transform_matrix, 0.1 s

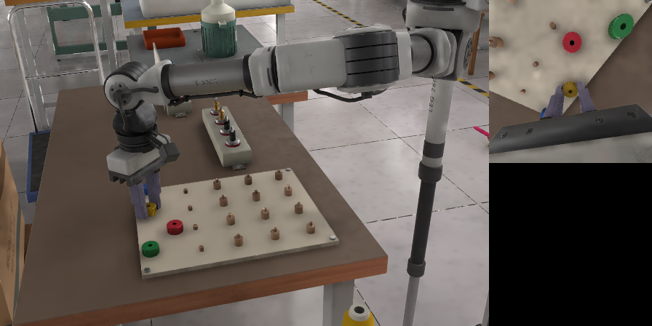R 836 78 17, 0 0 -100, 72 69 0, 26. Base. Camera 862 936 527, -21 -86 -46, -97 25 -4
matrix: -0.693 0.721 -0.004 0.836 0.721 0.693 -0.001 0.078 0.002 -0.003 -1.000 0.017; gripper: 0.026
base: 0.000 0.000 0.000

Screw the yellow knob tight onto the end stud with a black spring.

matrix: -0.693 0.721 -0.003 0.836 0.721 0.693 0.000 0.079 0.002 -0.003 -1.000 0.033; gripper: 0.018
